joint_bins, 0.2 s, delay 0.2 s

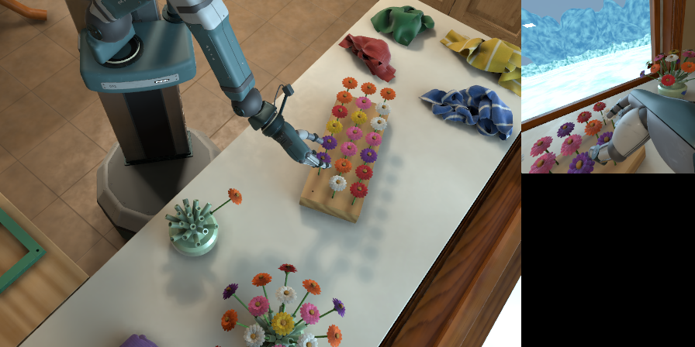R joints -48 36 119 -37 67, 445 491 170, -2 82 -58, 100 2 0, 40, tips 15 9 124, 15 85 126, 7 43 74. Torso joints 618. Base. Camera 1047 192 1177, -49 11 -87, 18 98 3

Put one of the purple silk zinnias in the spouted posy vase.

128 133 127 125 128 88 128 132 128 128 125 128 128 128 128 128 128 128 128
